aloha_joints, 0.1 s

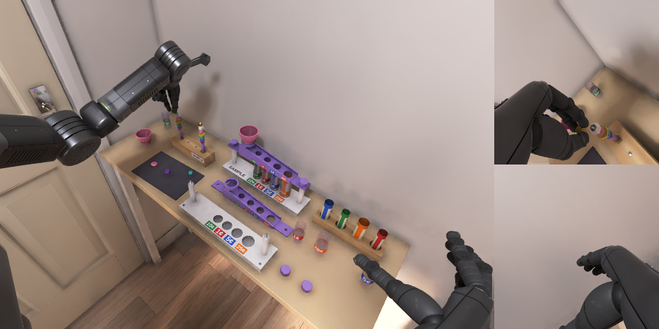R joints 0 32 3 131 -147 40 -105, 470 -214 336, 58 76 -29, 81 -53 24, 96, tips 15 -12 123, 21 106 124, 4 106 125, -13 107 122, -28 104 102. L joints 41 34 -9 73 -4 -104 72, 510 533 173, 0 0 -100, -5 -100 0, 4, tips 16 -37 125, 24 -55 126, 6 -57 126, -10 -41 61, -21 -40 55. Torso joints 388. Base. Camera 189 -222 659, 47 56 -68, 77 -64 2
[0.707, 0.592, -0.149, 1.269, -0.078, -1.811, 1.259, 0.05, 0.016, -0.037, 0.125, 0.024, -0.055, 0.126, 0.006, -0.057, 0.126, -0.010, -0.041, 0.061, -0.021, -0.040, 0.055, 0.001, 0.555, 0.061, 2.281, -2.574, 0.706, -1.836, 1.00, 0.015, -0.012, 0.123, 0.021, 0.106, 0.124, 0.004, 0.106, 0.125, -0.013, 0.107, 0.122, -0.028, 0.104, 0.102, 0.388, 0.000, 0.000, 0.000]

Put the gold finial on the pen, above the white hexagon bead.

[0.707, 0.592, -0.149, 1.268, -0.078, -1.808, 1.258, 0.00, 0.015, -0.042, 0.123, 0.023, -0.052, 0.125, 0.006, -0.053, 0.124, -0.010, -0.041, 0.060, -0.021, -0.040, 0.055, 0.001, 0.556, 0.061, 2.280, -2.574, 0.706, -1.836, 1.00, 0.015, -0.012, 0.123, 0.021, 0.106, 0.124, 0.004, 0.106, 0.125, -0.013, 0.107, 0.122, -0.028, 0.104, 0.102, 0.388, 0.000, 0.000, 0.000]
